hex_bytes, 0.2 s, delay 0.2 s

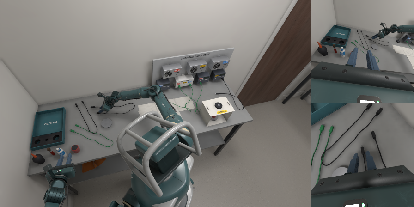R -373 1085 777, -63 77 3, 4 -1 100, 22. L -416 866 325, -21 38 90, 97 -1 23, 27. Base. Camera 1139, 3 79 62, 100 -3 0

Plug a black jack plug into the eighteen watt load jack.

7D97FF8A27F97FE80FCBE800800800800800800C14800800800
